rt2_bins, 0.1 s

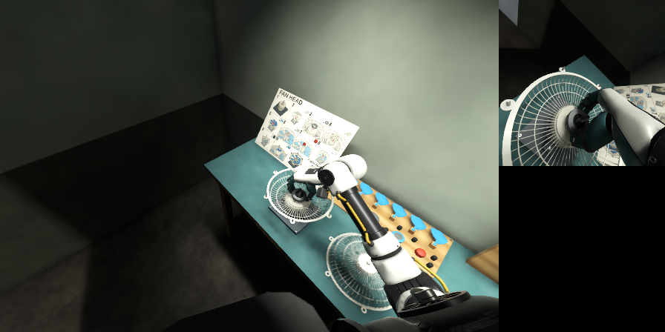R 448 -314 104, 1 0 -100, 83 56 1, 45, tips 15 16 124, 24 77 126, 6 76 125, -10 43 56, -22 42 51. Base. Head -15 46. Camera 70 -26 708, 67 -18 -72, -26 -97 0

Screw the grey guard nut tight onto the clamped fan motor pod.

0 127 128 128 128 128 128 174 128 128 128 128 128 128 128 128 128 128 128 128 128 128 128 128 128 128 128 128
